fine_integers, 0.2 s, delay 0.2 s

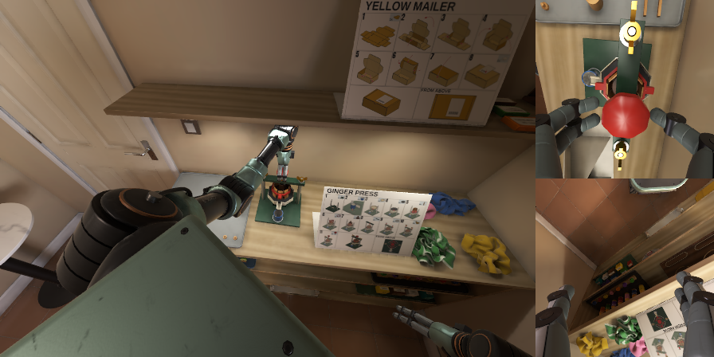R 421 -269 1036, 25 0 -97, 0 100 0, 126, tips 0 -75 146, 12 74 147, -12 74 147. L 593 387 1094, 0 -1 -100, 83 56 0, 60, tips 0 39 138, 12 -38 139, -12 -38 139. Base. Head 41 48. Camera 113 53 1705, 50 44 -74, 66 -75 0
42062,-26946,103558,16,28857,20,12610,0,-7490,14558,1151,7363,14674,-1152,7363,14674,59324,38656,109445,14705,27750,-88,6027,0,3917,13752,1151,-3845,13894,-1151,-3796,13880,0,0,0,7234,8362

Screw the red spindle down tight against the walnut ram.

42076,-26927,103562,14,28848,3,12610,0,-7487,14559,1152,7360,14675,-1152,7360,14675,59318,38702,109424,1883,31341,-85,6056,0,3991,13770,1151,-3885,13895,-1152,-3785,13889,-7,3,-1,7212,8366
